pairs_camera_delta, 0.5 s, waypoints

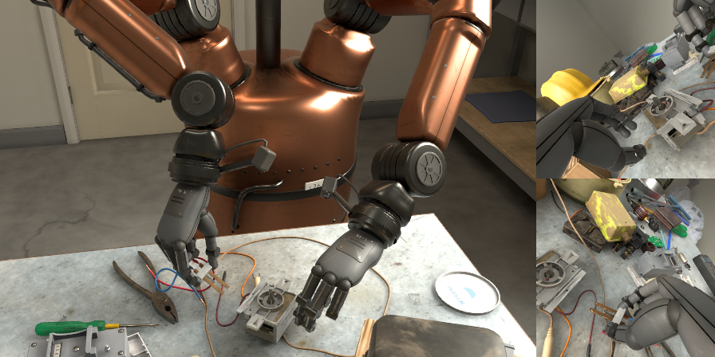R -83 118 713, 25 82 52, -57 56 -60, 10, tips 13 23 104, 13 56 105, 6 37 57, -8 35 50. L 52 163 661, -34 89 30, 46 -12 88, 20, tips 13 -23 104, 20 -55 106, 5 -55 105, -8 -34 55. Camera 519, 0 -86 -51

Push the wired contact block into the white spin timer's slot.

R: position x=+12 y=+19 z=+3 rotation rx=-2.6 ry=+12.3 rz=-16.1 grip=-10 thumb thumb_x=+1 thumb_y=+4 thumb_z=-1 index index_x=+1 index_y=-4 index_z=+0 middle middle_x=+0 middle_y=+0 middle_z=+0 ring ring_x=+0 ring_y=+0 ring_z=+0 | L: position x=+0 y=+0 z=+0 grip=+1 thumb thumb_x=+0 thumb_y=+0 thumb_z=+0 index index_x=+0 index_y=+0 index_z=+0 middle middle_x=+0 middle_y=+0 middle_z=+0
